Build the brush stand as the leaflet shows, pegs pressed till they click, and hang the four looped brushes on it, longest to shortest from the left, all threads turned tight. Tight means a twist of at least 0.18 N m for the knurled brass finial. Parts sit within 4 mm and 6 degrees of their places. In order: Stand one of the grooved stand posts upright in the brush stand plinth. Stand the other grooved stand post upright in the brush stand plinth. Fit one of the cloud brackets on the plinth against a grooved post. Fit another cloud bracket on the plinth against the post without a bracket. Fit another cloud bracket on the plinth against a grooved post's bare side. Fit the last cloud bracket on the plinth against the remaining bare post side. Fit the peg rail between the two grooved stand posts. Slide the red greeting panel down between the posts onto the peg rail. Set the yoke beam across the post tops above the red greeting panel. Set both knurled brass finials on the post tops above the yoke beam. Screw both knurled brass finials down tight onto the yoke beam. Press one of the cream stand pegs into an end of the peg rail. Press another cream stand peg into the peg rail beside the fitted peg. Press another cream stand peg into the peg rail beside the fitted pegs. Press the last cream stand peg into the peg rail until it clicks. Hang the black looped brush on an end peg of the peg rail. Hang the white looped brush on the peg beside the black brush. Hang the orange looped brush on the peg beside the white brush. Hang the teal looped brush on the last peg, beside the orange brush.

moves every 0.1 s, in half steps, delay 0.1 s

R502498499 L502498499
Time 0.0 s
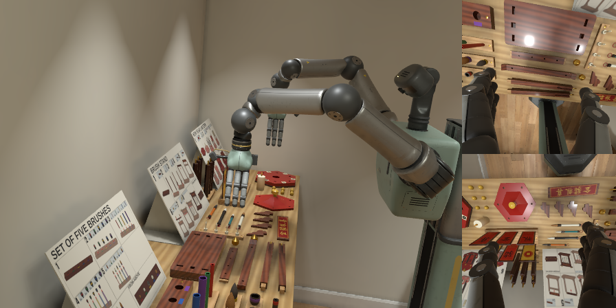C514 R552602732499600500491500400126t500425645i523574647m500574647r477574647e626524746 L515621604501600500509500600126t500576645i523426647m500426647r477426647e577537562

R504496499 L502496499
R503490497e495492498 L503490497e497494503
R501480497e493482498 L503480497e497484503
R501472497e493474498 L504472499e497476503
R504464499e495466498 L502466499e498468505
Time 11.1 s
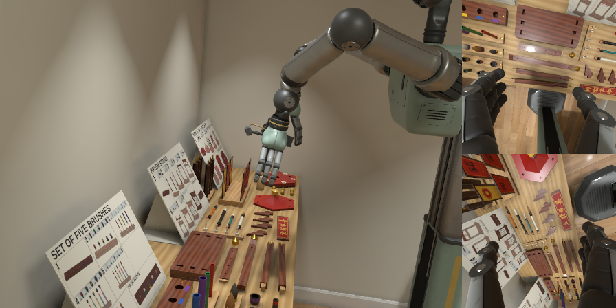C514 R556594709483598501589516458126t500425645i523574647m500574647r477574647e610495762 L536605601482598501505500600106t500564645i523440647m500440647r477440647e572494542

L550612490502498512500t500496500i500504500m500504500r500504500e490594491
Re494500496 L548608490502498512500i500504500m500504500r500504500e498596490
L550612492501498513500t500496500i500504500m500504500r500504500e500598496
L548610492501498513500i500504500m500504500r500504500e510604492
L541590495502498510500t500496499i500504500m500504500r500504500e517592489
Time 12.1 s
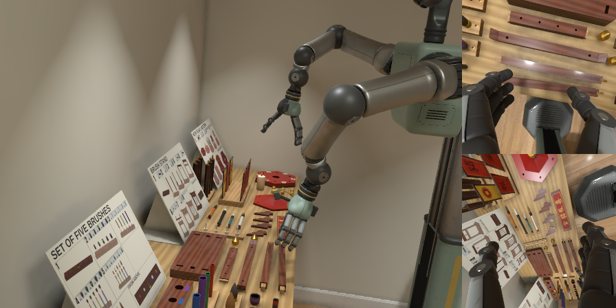C514 R556594708483598501589516458126t500425645i523574647m500574647r477574647e610495762 L555651598466594500502500600085t500555645i523452647m500452647r477452647e573535538

Lt500495500i500505500m500505500r500505500
Lt500495500i500505500m500505500r500505500
Lt500495500i500505500m500505500r500505500
Lt500495500i500505500m500505500r500505500
Lt500496500i500505500m500505500r500505500
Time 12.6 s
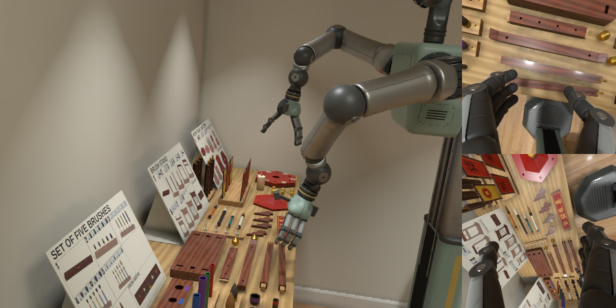C514 R556594708483598501589516458126t500425645i523574647m500574647r477574647e610495762 L555651598466594501502500600072t500549645i523459647m500459647r477459647e573535538

L502498499t500496500i500505500m500505500r500505500
Lt500495500i500505500m500505500r500505500
Lt500495500i500505500m500505500r500505500
Lt500495500i500505500m500505500r500505500
Lt500495500i500505500m500505500r500505500
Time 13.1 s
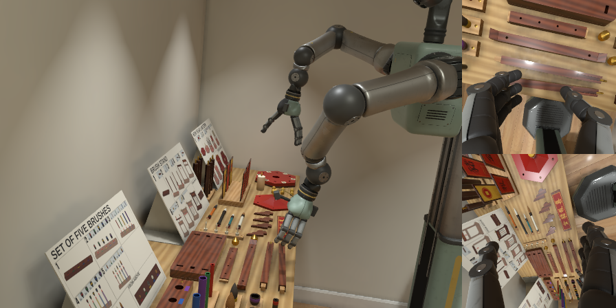C514 R556594709483598501589516458126t500425645i523574647m500574647r477574647e610495762 L555651598466594501502500600059t500543645i523466647m500466647r477466647e573535538

Lt500500501i500497501m500500501r500497501
Lt500508503i500477503m500486503r500477503
Lt500525503i500447495m500474503r500447495
Lt500532500i500437483m500463500r500437483
Li500456484m500473498r500456484
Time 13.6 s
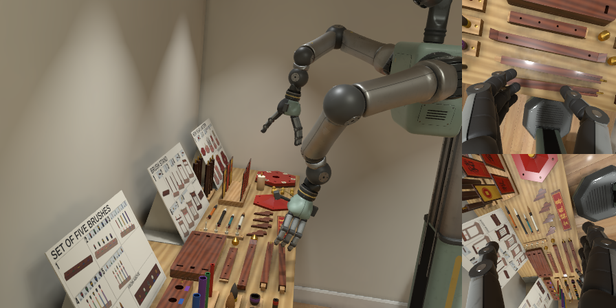C514 R556594709483598501589516458126t500425645i523574647m500574647r477574647e610495762 L555651598466594501502500600072t500547648i523447650m500457650r477447650e573535538

Lt500516497m500480496
Lt500508498i500489492r500489492
Lt500505498i500492494r500492494
Lt500505498
Lt500502499 B499500494
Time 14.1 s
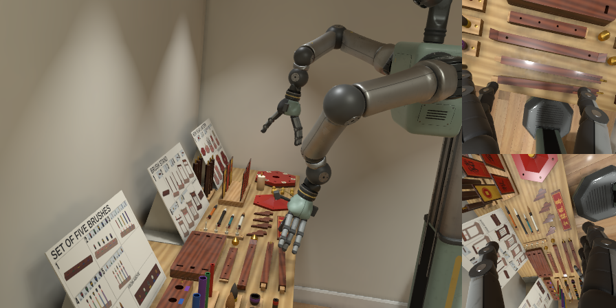C514 R556594709483598501589516458126t500425645i523574647m500574647r477574647e610495762 L555651598466594501502500600126t500574646i523399631m500427647r477399631e573535538

B498500482
B497500473
B498500476
hold
hold
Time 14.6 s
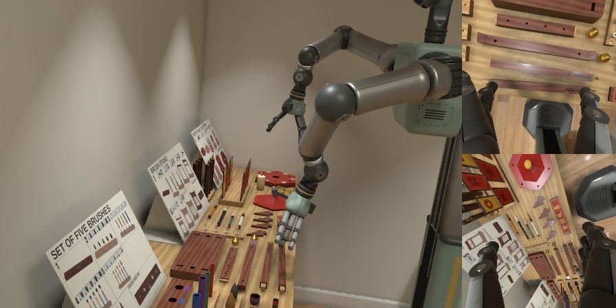C514 R562594716483598502586516452126t500425645i523574647m500574647r477574647e619495765 L554651605466594503508500600126t500576645i523398630m500426647r477398630e568535544

hold
hold
R503498497
hold
hold
